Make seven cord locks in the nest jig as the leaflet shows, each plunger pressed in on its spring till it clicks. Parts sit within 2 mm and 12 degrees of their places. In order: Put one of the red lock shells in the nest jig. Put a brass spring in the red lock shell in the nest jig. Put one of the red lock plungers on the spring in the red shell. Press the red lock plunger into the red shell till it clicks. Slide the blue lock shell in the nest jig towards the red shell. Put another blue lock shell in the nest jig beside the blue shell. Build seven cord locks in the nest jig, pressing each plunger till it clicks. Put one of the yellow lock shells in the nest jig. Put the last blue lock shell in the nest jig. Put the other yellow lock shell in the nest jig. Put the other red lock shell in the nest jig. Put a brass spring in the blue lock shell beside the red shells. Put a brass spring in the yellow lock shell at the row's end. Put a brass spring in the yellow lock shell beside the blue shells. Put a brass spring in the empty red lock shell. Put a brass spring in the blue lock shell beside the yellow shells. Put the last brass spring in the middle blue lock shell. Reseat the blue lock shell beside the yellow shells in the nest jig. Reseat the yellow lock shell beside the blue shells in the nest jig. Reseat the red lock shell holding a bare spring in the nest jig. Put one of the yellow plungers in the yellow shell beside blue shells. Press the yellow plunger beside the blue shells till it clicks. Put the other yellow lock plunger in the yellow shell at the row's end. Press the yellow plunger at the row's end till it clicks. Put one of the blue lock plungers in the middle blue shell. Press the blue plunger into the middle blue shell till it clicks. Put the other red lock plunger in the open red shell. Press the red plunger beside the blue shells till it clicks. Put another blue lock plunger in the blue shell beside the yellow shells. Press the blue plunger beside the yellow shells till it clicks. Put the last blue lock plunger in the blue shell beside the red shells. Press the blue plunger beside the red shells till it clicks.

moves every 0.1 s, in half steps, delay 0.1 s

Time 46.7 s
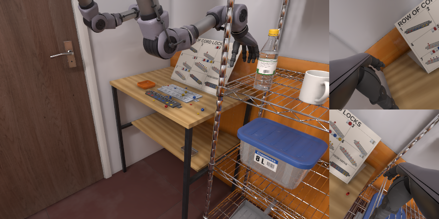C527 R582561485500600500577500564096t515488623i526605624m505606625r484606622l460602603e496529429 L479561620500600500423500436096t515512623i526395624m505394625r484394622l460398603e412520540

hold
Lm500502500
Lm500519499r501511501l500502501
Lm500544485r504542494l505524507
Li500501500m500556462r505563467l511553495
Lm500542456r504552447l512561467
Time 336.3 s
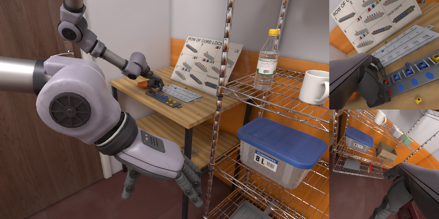C527 R496576321500600500599500517096t515488623i526605624m505606625r484606622l460602603e395505316 L486614527500600500434500425009t516470608i522436609m505456574r489460566l473462559e409522476

Lt500496500i500503500
Lt500494500i500505500
hold
Li500505500
Li500505500
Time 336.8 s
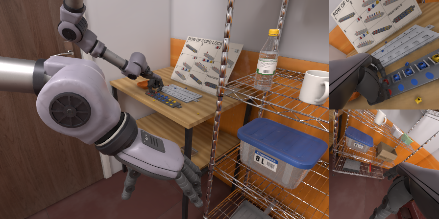C527 R496576321500600500598500517096t515488623i526605624m505606625r484606622l460602603e395505316 L486614527500600500434500425001t516465608i522441609m505456574r489460566l473462559e409522476

Lt500504500i500505500
Lt500502500i500501500
Lt500498499i500501499m500500499r500500499l500500499
Lt500495499i500502498m500500497r500500497l500500497
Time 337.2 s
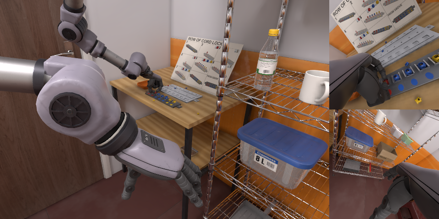C527 R496576321500600500598500517096t515488623i526605624m505606625r484606622l460602603e395505316 L486614527500600500434500425001t516467608i522445610m505456574r489460566l473462559e409522476

hold
Lt500499499i500502499m500500501r500500501l500500501
Lt501497499i500503499m500500499r500500501l500500501
Lm500500497r500499498l500499499
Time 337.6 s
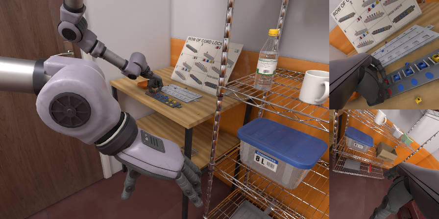C527 R496576321500600500598500517096t515488623i526605624m505606625r484606622l460602603e395505316 L486614527500600500434500425000t515466608i522445609m505456573r489460564l473462558e409522476

Lm500500497r500500497l500500498
Li500503498m500500497r500500497l500500498
Lm500500497r500500497l500500498
hold
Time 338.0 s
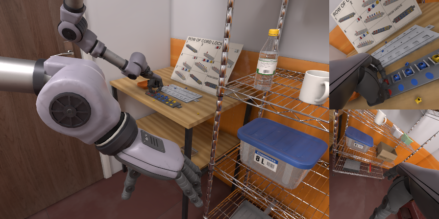C527 R496576321500600500598500517096t515488623i526605624m505606625r484606622l460602603e395505316 L486614527500600500434500425000t516466608i522445609m505456569r489459561l473462556e409522476

L500498500
L500494500t501496498r500499499l500499499
L500488500
L498484500
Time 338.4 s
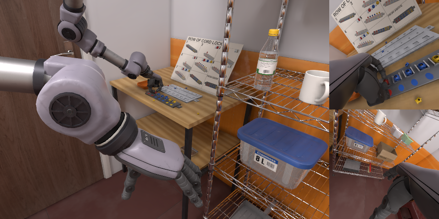C527 R496576321500600500598500517096t515488623i526605624m505606625r484606622l460602603e395505316 L486613527500600500434500425000t516466608i522445609m505456567r488459559l473461554e409521476

L500482498505500505500
L502484498517500515500
L505486495526500523500
L505486495530500524500
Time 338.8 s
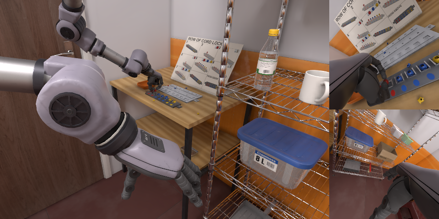C527 R496576321500600500598500517096t515488623i526605624m505606625r484606622l460602603e395505316 L485609527491599511434502425000t516466608i522445609m505456567r488458559l473461554e408522475

L505486495530500524500
L505488495530500526500
L505492495530500526500
L503498496530500524500
